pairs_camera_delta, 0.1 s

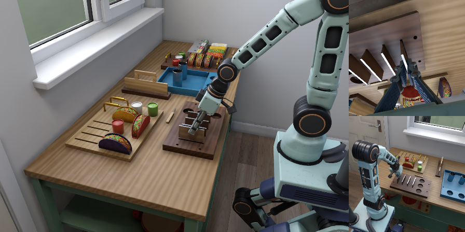R 73 51 1071, -37 72 59, -29 52 -81, 4. Base. Camera 707, 2 -84 -54

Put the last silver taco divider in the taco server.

position x=+0 y=+4 z=+2 grip=-4 | base forward=+0 left=+0 turn_left=+0.0
